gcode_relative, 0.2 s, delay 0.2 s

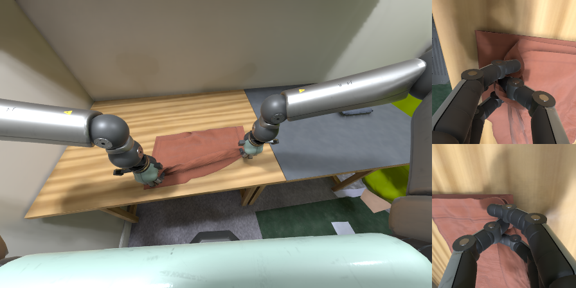R 504 -161 36, 34 3 -94, -94 -6 -34, 0, tips 0 -2 143, 23 -11 141, 0 14 149, -23 -5 142. L 393 221 34, 18 2 -98, 98 7 18, 0, tips 0 1 142, 23 11 141, 0 -13 150, -23 10 142. Base. Head -3 52. Camera 129 -4 573, 61 -3 -79, -5 -100 0

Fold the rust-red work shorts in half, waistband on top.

T1 G91 G1 X-0.7 Y0.3 Z0.2 A0.0 B0.3 C-0.5 S24.0
T1 M100 (thumb) 0.0 -35.1 9.0
T1 M100 (index) 0.0 29.8 4.2
T1 M100 (middle) 0.0 28.1 4.6
T1 M100 (ring) 0.0 26.8 3.6
T2 G91 G1 X-1.0 Y-0.4 Z0.1 A0.0 B0.0 C0.0 S23.7
T2 M100 (thumb) 0.0 34.5 9.4
T2 M100 (index) 0.0 -26.7 3.8
T2 M100 (middle) 0.0 -28.6 5.0
T2 M100 (ring) 0.0 -31.3 4.6
